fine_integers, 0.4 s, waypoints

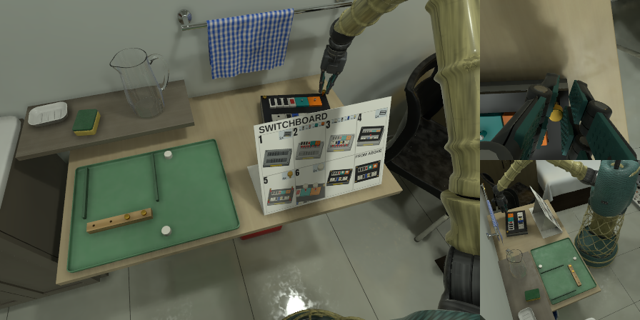R 554 -835 84, 0 1 -100, -95 -30 0, 14. Base. Camera 367 64 800, 31 -47 -82, -83 -55 0
55367,-83535,8408,-25237,18552,181,1445,0,0,0

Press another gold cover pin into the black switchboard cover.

55379,-83554,7415,-25239,18552,175,648,-1,8,0
